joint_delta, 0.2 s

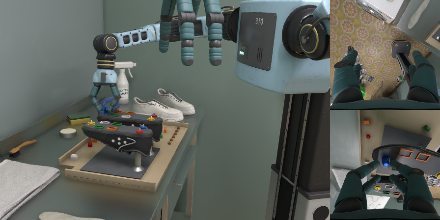R joints 77 61 -87 92 91 -75 -137, 508 -294 1081, 4 17 -98, -97 23 0, 20, tips 19 -18 131, 19 18 131, -19 18 131, -19 -18 131. L joints -11 128 20 93 -52 93 -75, 430 388 1361, 0 0 -100, 0 -100 0, 112, tips 19 66 131, 19 -66 131, -19 -66 131, -19 66 131. Torso joints 889. Base. Camera 574 853 1413, -23 -93 -28, -97 23 3

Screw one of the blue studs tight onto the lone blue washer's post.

R495494506488514483362499t500500500i500500500m500500500r500500500 L501500500501500500500500 B500500500
